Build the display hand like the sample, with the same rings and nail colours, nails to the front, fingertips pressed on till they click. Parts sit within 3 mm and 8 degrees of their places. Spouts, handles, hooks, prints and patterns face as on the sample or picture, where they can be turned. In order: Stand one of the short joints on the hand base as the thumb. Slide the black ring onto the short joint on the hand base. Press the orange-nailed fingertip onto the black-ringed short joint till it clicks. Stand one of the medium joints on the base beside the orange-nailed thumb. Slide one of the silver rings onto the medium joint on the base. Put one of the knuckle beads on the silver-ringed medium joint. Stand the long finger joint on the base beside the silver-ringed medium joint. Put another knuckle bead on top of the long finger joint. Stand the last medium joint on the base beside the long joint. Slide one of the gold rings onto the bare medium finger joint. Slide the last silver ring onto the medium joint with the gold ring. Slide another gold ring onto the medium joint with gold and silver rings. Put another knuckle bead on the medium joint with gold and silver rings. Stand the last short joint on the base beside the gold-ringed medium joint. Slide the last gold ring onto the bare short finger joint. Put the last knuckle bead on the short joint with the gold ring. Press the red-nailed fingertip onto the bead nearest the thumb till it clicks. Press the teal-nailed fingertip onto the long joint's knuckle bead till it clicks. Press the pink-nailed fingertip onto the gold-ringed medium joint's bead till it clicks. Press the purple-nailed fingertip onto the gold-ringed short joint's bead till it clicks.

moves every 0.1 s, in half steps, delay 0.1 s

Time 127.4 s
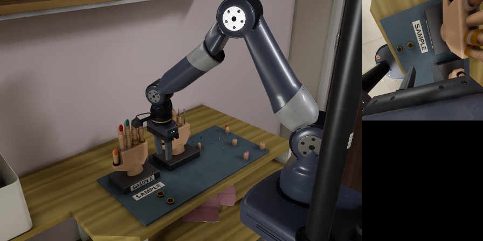C527 R481659487501600501435500576039e536538463

R488578443
R491570456
R493558469
R496542483
R500526494
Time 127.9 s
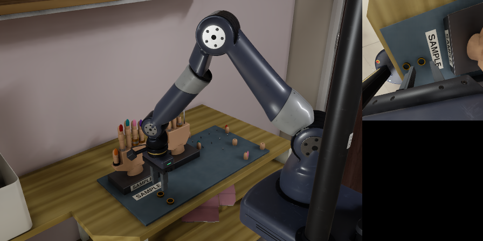C527 R478678474501600501434500576039e523548460

R501510498
hold
hold
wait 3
R503498503
hold
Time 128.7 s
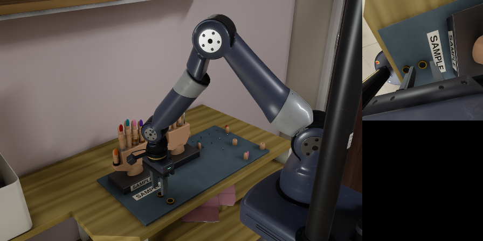C527 R478681474501600501434500576039e520550460

hold
hold
R504510499
R504522499500500500493
R502524501
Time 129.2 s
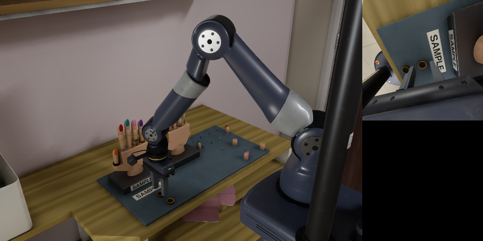C527 R478683474501600500434500576039e520550460

R502518501
hold
hold
R502500501499500502467
R502500501
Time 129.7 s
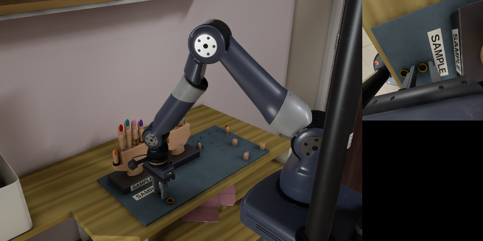C527 R478686474501600500434500576028e518553461

hold
hold
R502496501
R504480501
R504460507
R508440525498500501500
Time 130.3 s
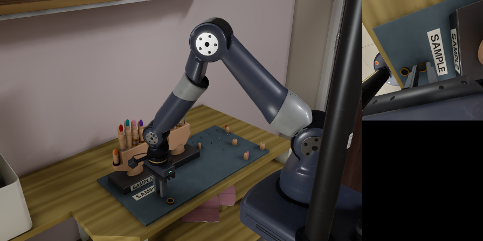C527 R478683474500600500434500576023e519552461

R514426543495500503500
R518418556497500503500
R521418561497500503500
R520418565497500503500
R520418567497500503500
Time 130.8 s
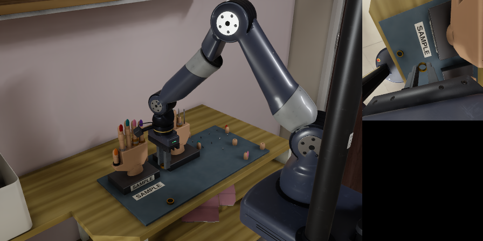C527 R482663488497600497434500576023e532541464

R522420568497500503500
R522422568497500503500
R521424570497500503500
R521424571497500503500
R523424572497500503500
